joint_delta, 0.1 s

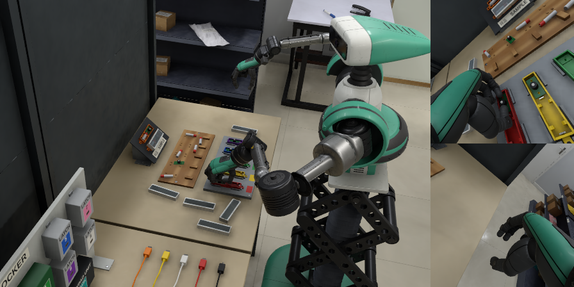R joints 63 96 -64 116 73 -48 28, 460 -409 956, 0 0 -100, 100 0 0, 40, tips 15 20 125, 24 75 126, 7 75 125, -10 41 66, -21 39 60. L joints 79 56 -98 129 29 -74 87, 433 138 858, 2 1 -100, -100 -5 -2, 8, tips 18 -30 107, 18 -64 108, 7 -44 73, -10 -39 63, -22 -40 56. Torso joints 265. Base. Camera 194 1429 1946, 16 -80 -57, -97 -24 6

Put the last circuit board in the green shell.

Rt500500500i500500500m500499501r500500500l500500500 L501500501500501500499499t500500499i500500500m500500500r500500502l500500502 B500500500
